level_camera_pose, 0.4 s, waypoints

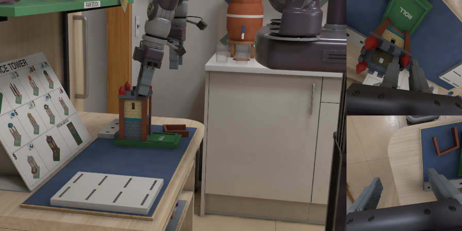R 16 258 1735, 0 100 0, -15 0 -99, 94. L -81 291 1436, -22 97 -6, 25 0 -97, 23. Base. Camera 467, 1 25 97, 100 -2 0
R504565684500600500485500401094 L480573609478597494525500403023 B500500500

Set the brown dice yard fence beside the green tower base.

R503569678500600500468500405054 L479565608479598494525500403023
